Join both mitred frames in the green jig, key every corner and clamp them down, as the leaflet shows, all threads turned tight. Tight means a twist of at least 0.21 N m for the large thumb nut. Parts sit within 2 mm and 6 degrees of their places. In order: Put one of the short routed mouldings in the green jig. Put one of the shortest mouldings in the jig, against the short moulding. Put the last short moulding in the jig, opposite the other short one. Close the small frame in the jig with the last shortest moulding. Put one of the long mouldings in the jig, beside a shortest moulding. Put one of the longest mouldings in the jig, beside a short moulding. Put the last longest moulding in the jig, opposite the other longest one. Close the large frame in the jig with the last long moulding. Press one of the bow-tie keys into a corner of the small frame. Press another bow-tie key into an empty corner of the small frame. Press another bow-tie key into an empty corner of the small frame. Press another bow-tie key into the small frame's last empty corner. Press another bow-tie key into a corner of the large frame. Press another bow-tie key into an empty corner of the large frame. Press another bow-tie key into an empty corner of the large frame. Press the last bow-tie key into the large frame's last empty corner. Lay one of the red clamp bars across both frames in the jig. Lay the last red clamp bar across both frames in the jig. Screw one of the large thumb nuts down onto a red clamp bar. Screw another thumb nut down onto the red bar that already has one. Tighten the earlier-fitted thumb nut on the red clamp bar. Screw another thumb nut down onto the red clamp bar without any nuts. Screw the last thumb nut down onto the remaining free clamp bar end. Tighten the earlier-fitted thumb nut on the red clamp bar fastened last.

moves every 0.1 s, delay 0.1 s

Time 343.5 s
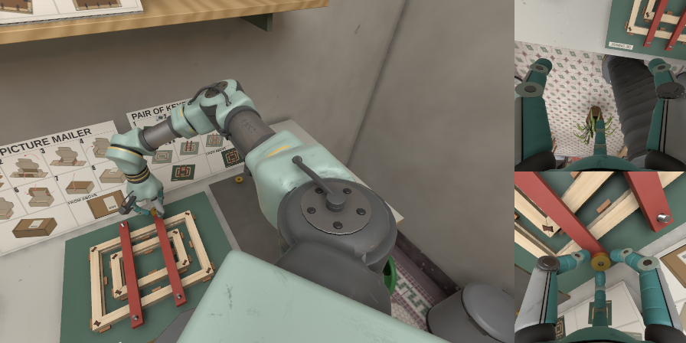C545 R421650360500600500423500564035t500474646i522513647m478512647e485561361 L396582250500600500542500591142t500582647i571459647m429459647e387524180 E435544

hold
Rt500503500i496497499m503498500
R500499499500501500500t500504500i495497499m504498500
R500499499500502500500i495497500m504498500
Rt500504500i500501500m504498500
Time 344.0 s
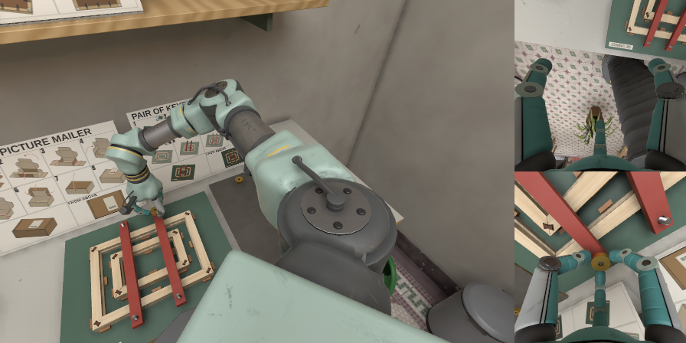C545 R421650361500600500423500564029t500477646i519511646m481511647e485561361 L396582250500600500542500591142t500582647i571459647m429459647e387524180 E435544

R501498498500502500500t500504500i501501500m501500500
R501498498500506500500
R501498498500526500500t500501499i495497498m505497498
R501499499500548500500t500505498i489494496m510493495
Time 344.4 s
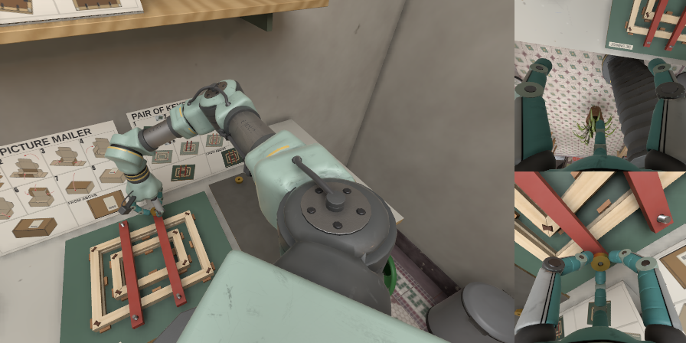C545 R421650360500600500426500568027t500480647i520512647m481512647e485562361 L396582250500600500542500591142t500582647i571459647m429459647e386524180 E435544

R501499499500565500500t500509496i485491493m515490492
R501498498500572500500t500508497i488494495m512491494
R501498498500574500500t500509496i488494495m512490494
R501498498501574500500i487494494m512490493
